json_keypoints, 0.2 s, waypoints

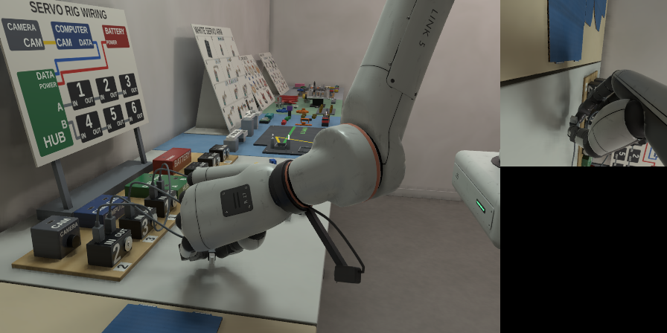R 585 211 41, 35 -71 -61, 89 45 -2, 0, tips 32 53 175, 31 82 177, 8 53 98, -14 52 85, -30 52 79. Base. Camera 396 795 344, 21 -94 -28, -98 -22 1
{"arm": {"points": [543.7, 296.5, 114.6, 576.4, 206.7, 41.4, 594.2, 215.7, 41.1], "thumb": [31.9, 53.0, 174.7], "index": [30.8, 82.0, 176.9], "middle": [7.9, 52.5, 97.8], "ring": [-13.9, 52.2, 85.0], "little": [-29.9, 52.2, 79.5]}, "base": [0.0, 0.0, 0.000]}

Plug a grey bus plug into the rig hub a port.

{"arm": {"points": [503.1, 266.0, 127.5, 543.9, 179.0, 54.8, 560.7, 189.8, 54.1], "thumb": [31.8, 59.0, 172.7], "index": [30.6, 75.2, 174.2], "middle": [7.9, 51.8, 98.7], "ring": [-14.0, 51.5, 85.7], "little": [-28.4, 51.4, 80.4]}, "base": [0.0, -0.1, 0.000]}
